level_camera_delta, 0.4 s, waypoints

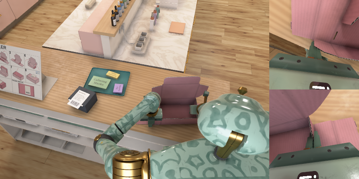R 333 989 687, 0 78 62, 100 0 1, 3. L 68 984 580, 0 100 0, 100 0 1, 0. Base. Camera 1007, -1 76 64, 100 2 0

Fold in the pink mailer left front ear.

R500515499501500500497 L527500546501500492500 B500500500
